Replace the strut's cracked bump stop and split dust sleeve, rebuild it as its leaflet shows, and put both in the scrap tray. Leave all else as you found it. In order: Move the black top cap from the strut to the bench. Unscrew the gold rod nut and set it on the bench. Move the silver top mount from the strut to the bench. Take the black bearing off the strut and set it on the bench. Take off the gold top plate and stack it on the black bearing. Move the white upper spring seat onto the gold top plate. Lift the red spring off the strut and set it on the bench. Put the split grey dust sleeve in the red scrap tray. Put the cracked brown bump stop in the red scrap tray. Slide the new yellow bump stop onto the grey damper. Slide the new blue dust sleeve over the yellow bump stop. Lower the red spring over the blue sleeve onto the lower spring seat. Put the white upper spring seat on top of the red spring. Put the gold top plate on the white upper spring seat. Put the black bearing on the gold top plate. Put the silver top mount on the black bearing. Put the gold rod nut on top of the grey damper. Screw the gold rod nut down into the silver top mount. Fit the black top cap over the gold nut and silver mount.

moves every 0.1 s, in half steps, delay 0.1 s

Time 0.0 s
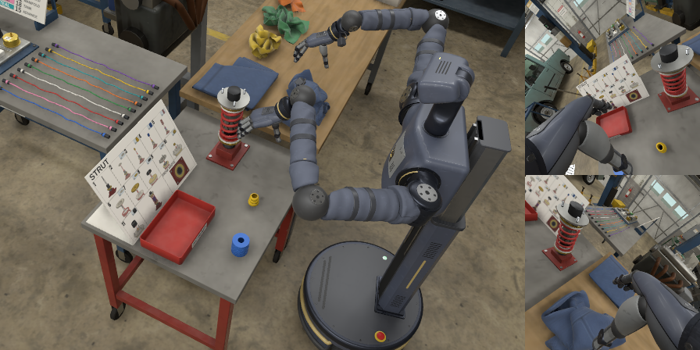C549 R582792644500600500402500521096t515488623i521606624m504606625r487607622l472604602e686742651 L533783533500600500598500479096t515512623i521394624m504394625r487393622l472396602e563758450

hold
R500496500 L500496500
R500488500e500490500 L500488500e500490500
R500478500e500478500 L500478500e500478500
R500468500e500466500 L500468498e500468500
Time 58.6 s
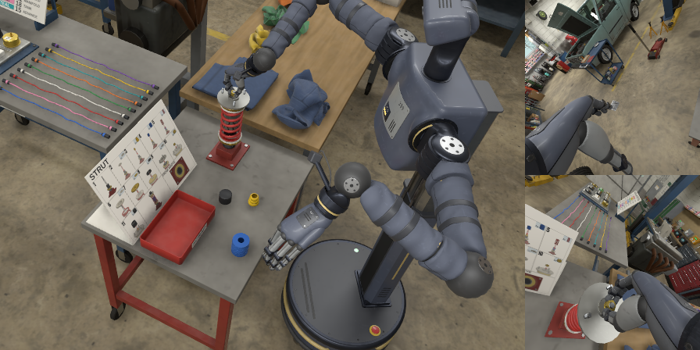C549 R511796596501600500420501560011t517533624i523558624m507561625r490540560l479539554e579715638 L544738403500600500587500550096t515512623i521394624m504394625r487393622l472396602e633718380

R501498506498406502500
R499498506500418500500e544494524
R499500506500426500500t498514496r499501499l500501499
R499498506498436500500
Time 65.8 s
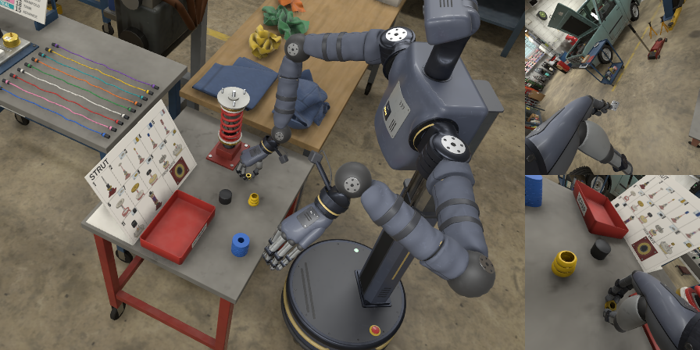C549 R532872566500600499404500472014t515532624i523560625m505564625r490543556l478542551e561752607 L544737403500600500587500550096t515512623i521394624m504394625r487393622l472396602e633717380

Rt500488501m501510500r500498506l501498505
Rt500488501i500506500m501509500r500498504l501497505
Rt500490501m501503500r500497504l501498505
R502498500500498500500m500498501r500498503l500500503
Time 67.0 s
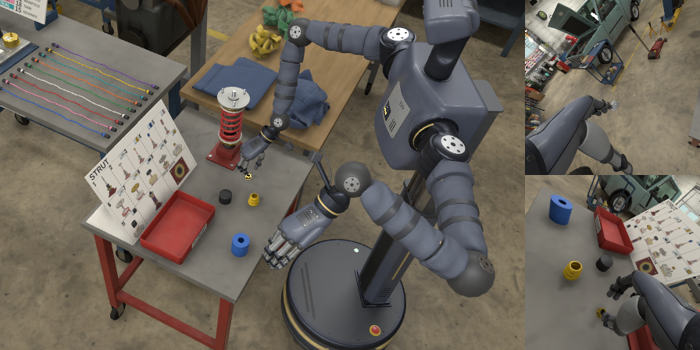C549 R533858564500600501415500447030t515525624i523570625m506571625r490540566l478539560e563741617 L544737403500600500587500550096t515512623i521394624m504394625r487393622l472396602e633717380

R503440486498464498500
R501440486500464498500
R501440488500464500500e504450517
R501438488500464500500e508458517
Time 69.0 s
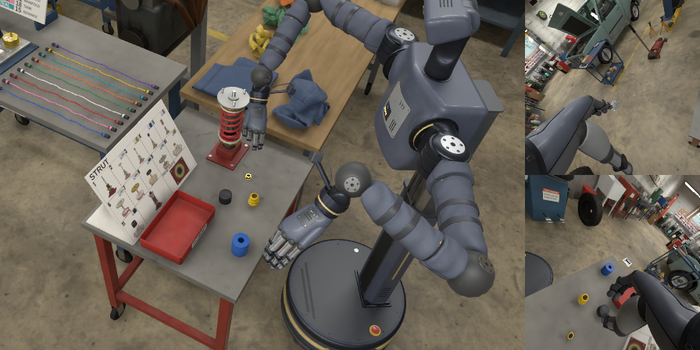C549 R534812554500600500493500400031t515523624i523570625m506570625r490540566l479539560e570718630 L544738403500600500587500550096t515512623i521394624m504394625r487393622l472396602e633718380

hold
Rt500497501i500505501m500497498
Rt500487502i498516502m499484488
Rt500477501i495523501m499474469
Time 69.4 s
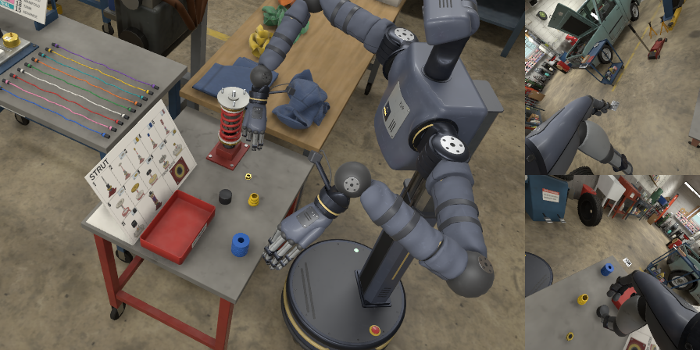C549 R534812554500600500493500400032t515523624i523571625m506570625r490540566l479539560e570718630 L544737403500600500587500550096t515512623i521394624m504394625r487393622l472396602e633718380

Rt501473499i495526499m500478459
Rt501479498i495521497m501490464
Rt500486498i496512497m501498482
Rt500492498m500499494
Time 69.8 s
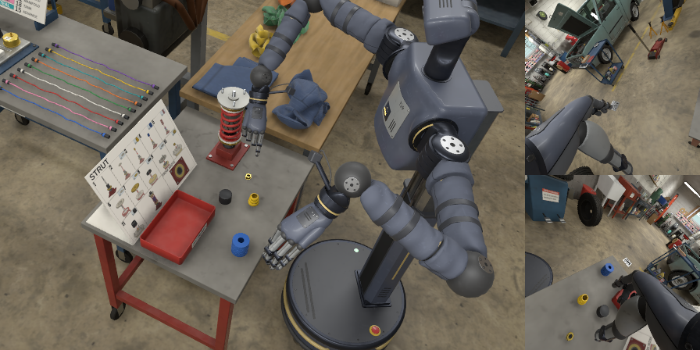C549 R534812554500600500493500400061t515496625i518601626m506543583r490540566l479539560e570718630 L544737403500600500587500550096t515512623i521394624m504394625r487393622l472396602e633718380

Rm500500496
Rt500504501i499497501
Rt500513501i500488501m500501498
Rt500515499
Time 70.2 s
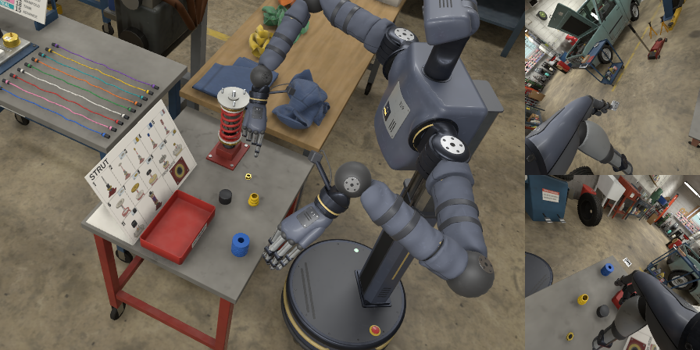C549 R534812554500600500493500400070t515489623i515605624m506543575r490540566l479539560e570718630 L544737403500600500587500550096t515512623i521394624m504394625r487393622l472396602e633718380

Rt500512497i500488498
Rt500509492i500488488
Rt500511485i500488484
Rt501509495i500496499m500500499
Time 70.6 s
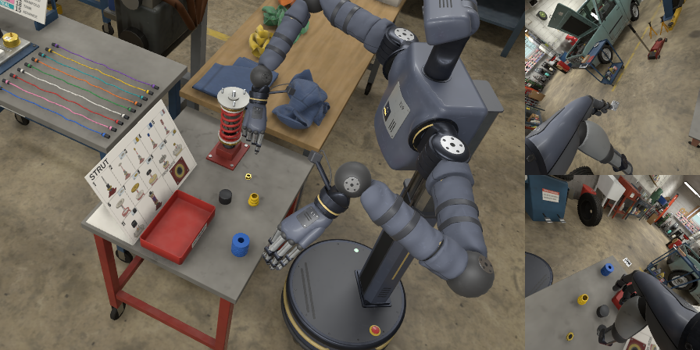C549 R534812554500600500493500400044t515506621i515587622m506544574r490540566l479539560e570718630 L544737403500600500587500550096t515512623i521394624m504394625r487393622l472396602e633718380

Rt500500498i500501498m501500500
R500496500500502500500t500500498i500500499m501500500
R498476504500516500500t500504495i501493494m500500499r500500499l500500499e511482511
R495452512500532498500t499500498i500499497m499500500r500500501l500499500e526472525
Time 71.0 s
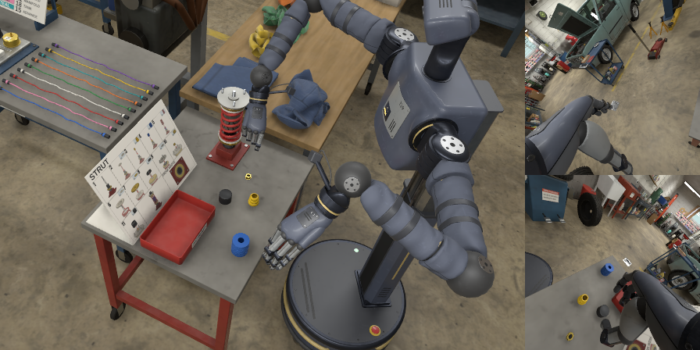C549 R534812554500600500493500400035t516512614i515581614m507544574r490540566l479539560e570718630 L544737403500600500587500550096t515512623i521394624m504394625r487393622l472396602e633718380

R485434531498550498500t499500500i500499499r500501500e544462539
R475428552498564498500t500504500i500496499m500500498r500501498l500500498e558462546
R465434569498572496500t500500499i500501500m500500501r499500500l500501500e567484551
R460448582496574496500t500503500i500497499m500500499r500500499l500501499e570510549
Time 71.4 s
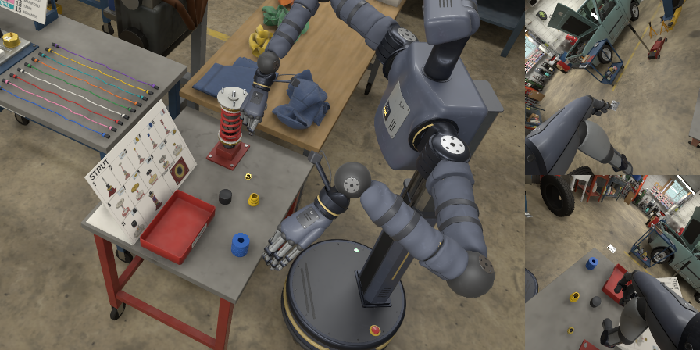C549 R530799560501600499459500409031t515515611i516578612m506544574r490541565l479539559e579711638 L544738403500600500587500550096t515512623i521394624m504394625r487393622l472396602e633718380

R455462590496574496500t501506499i501494498m500500497r500500497l500501498e570526547
R451470594496574496500t500499500i500501500m500500501r500500501l500500501e555528534
R450478596496572498500t500501499i500500499m501500500r500500501l501500500
R453484592498570498500t500496496i500505497m500500503l501499502
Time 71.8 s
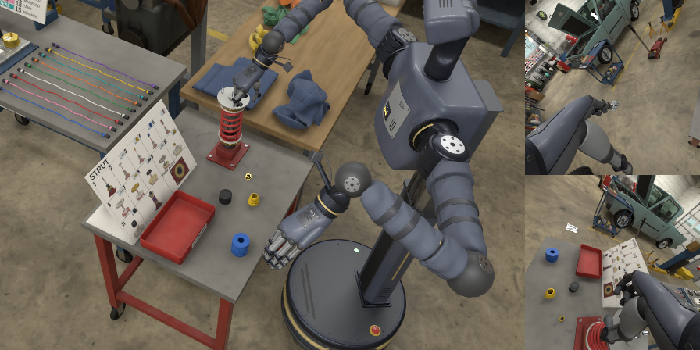C549 R521790579503600495417500445024t516519611i516573610m506544572r490540563l478540557e593715648 L544737403500600500587500550096t515512623i521394624m504394625r487393622l472396602e633718380

R463496575498560498500t500497497i500503498r500500501
R472512558498548500500t500497499
R483536532498530500500
R493554511500512500500
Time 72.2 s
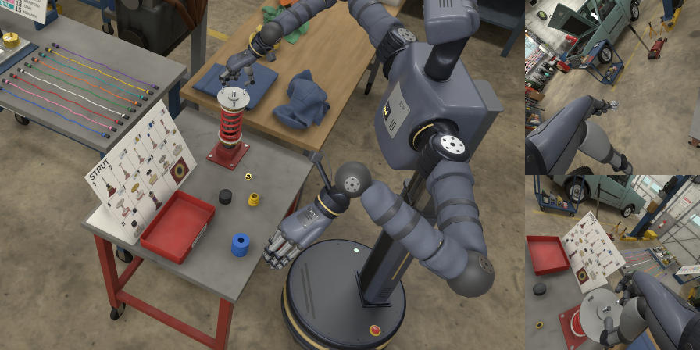C549 R512789596501600491401500486031t515515608i516579608m506544574r490540566l479539559e597716650 L544737403500600500587500550096t515512623i521394624m504394625r487393622l472396602e633718380

R500560500
R500554498e483508492
R500542498e481504490
R502528498
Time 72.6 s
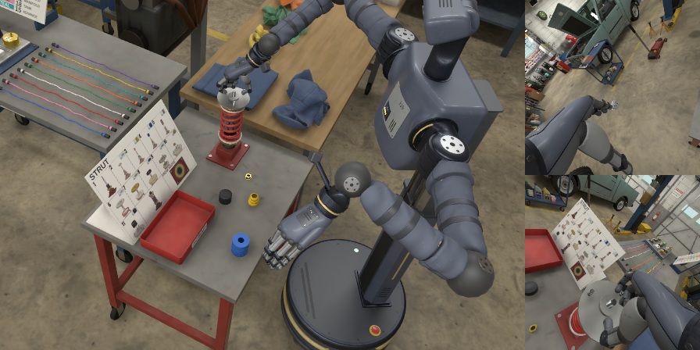C549 R511801597501600491400500492032t515515609i516579609m506544574r490540566l479539559e594719648 L544737403500600500587500550096t515512623i521394624m504394625r487393622l472396602e633718380

R502514500500502500500
hold
hold
Rt501499501
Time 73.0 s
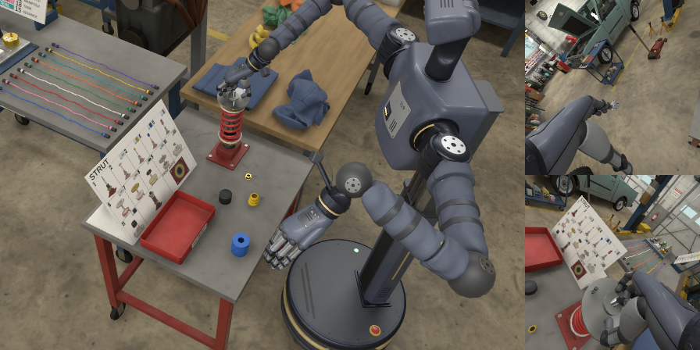C549 R511803597500600491400499492031t515515608i516579608m506544574r490540566l479539559e592719647 L545737403500600500587500550096t515512623i521394624m504394625r487393622l472396602e633718380

Rt501502499i500496499
Rt502511499i501488499
Rt502511499
Rt502512499i501491500
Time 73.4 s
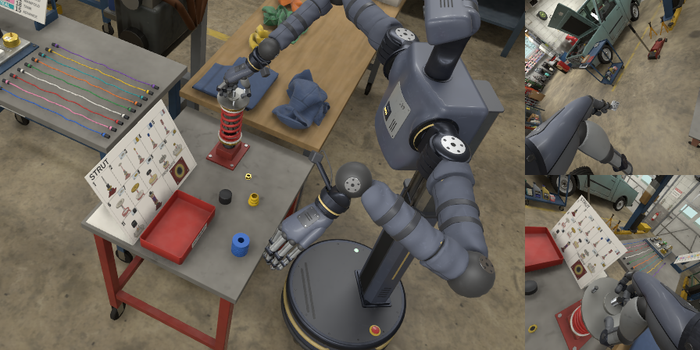C549 R511804597500600491400500493027t516517607i516575608m506544574r490540566l479539559e592719647 L544737403500600500587500550096t515512623i521394624m504394625r487393622l472396602e633718380

Rt500503500i500497499
Rt500507498i502489496m500500498r500500498l500501498
Rt501515494i503482491m500500497r500500497l500500497
Rt502519493i504479490m500500497
